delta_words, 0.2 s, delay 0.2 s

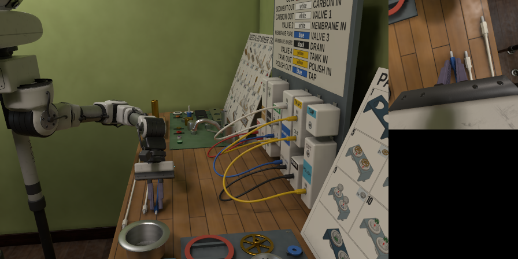R -128 490 816, 3 87 -50, -100 0 -6, 13. Base. Camera 505, -1 31 95, 100 4 0

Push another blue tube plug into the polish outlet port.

R up 10 near 1 ccw 1 close 13 B500500500
